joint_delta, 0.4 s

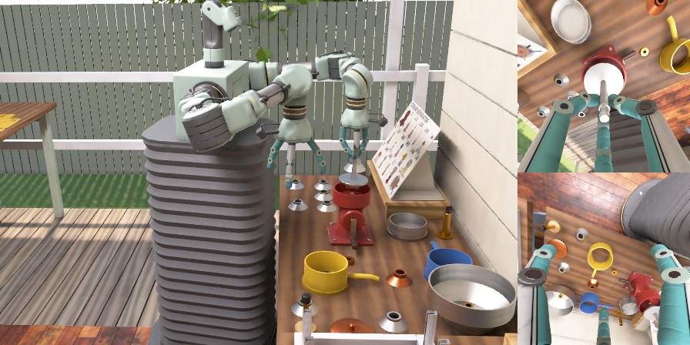R joints 111 72 -90 131 -116 125 107, 338 -332 351, 0 0 -100, 0 100 0, 142, tips 0 -82 147, 71 41 147, -71 41 147. L joints 97 14 -90 96 -119 111 -33, 476 6 296, 1 0 -100, 21 -98 0, 8, tips 0 15 147, 13 -6 146, -5 -4 145. Torso joints 375. Base. Camera 545 -1636 861, -21 91 -36, 98 22 -1

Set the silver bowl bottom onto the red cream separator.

L481516504537479478533492t501479488i481521484m511508492
